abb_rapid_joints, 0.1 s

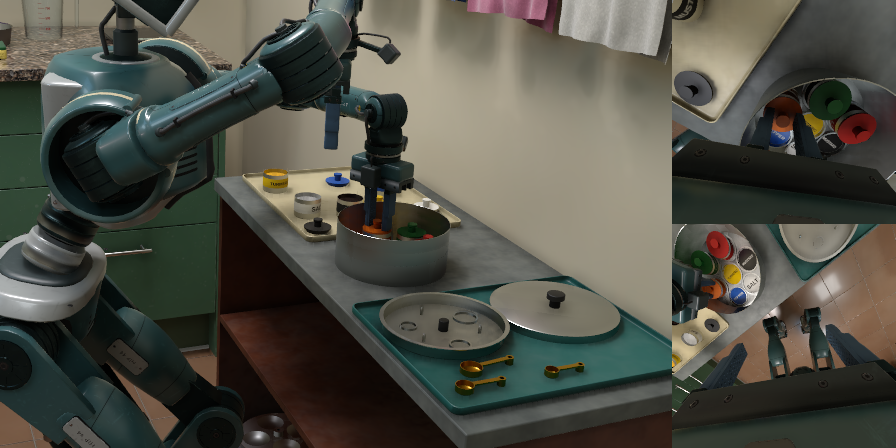R joints 122 14 -87 97 -58 96 -95, 352 8 1038, 0 0 -100, 0 -100 0, 110. L joints 81 48 -81 106 -96 94 -70, 448 202 820, 1 0 -100, 79 -62 1, 27. Torso joints 266. Base. Camera 353 -1499 1441, 1 94 -35, 100 1 6
T_ROB_R: MoveAbsJ [121.7,14.3,-87.1,96.6,-58.1,96.4,-95.0], vmax, fine, tool0;
T_ROB_R: g_MoveTo 110.0;
T_ROB_L: MoveAbsJ [80.8,47.7,-80.7,106.3,-95.5,93.9,-70.2], vmax, fine, tool0;
T_ROB_L: g_MoveTo 27.2;
Set_torso [265.7];
Set_base [0.0,0.0,0.0];

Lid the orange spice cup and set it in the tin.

T_ROB_L: MoveAbsJ [84.2,48.2,-78.4,106.2,-92.1,97.7,-70.6], vmax, fine, tool0;
Set_base [0.0,-0.1,0.0];
